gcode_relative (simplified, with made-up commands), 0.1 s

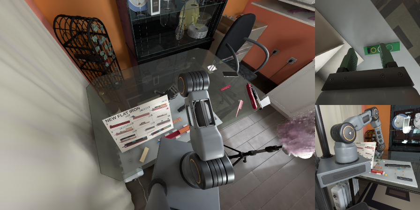R 490 268 67, -5 47 -88, 100 10 0, 57. Base. Head 12 58. Camera 7 181 828, 52 11 -85, 21 -98 0

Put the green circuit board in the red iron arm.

G91 G1 X-0.1 Y0.4 Z-4.3 A0.0 B0.0 C0.0 S49.7
